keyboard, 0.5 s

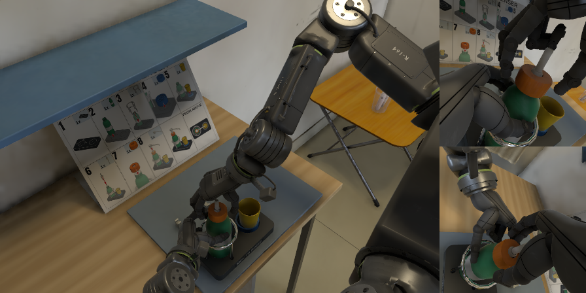R -21 619 436, 2 100 2, -100 2 -7, 53, tips 12 6 105, 20 72 106, 5 72 105, -8 34 51, -18 33 46. L -24 673 435, 73 48 50, 56 1 -83, 48, tips 15 -9 104, 21 -70 105, 7 -70 105, -9 -36 47, -18 -35 43. Base. Camera 800, -2 70 71, 100 3 0

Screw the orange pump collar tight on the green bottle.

R> s1 q48 x13 thumb 0 8 0 index 0 -7 0 middle 1 -8 0 ring 0 -1 3 little 0 0 3 L> x15
